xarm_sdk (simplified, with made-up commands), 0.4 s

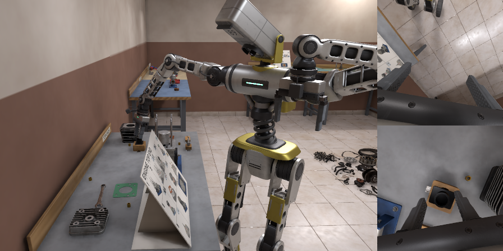R 163 -706 849, 25 -5 -97, -23 -97 0, 56. L 330 270 1183, 0 0 -100, 0 100 0, 110. Base. Camera 1117 573 1431, -70 -64 -32, -68 73 0
right.set_servo_cartesian([162.7, -706.3, 849.4, -179.7, -14.9, -13.2])
right.set_gripper_position(431)
left.set_servo_cartesian([330.1, 269.9, 1182.7, 179.9, 0.0, 180.0])
left.set_gripper_position(850)
base.move(0.0, 0.0, 0.0)

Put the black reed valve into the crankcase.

right.set_servo_cartesian([161.1, -707.1, 817.2, -180.0, -14.9, -15.1])
left.set_servo_cartesian([330.1, 269.6, 1182.7, 179.9, 0.0, 180.0])
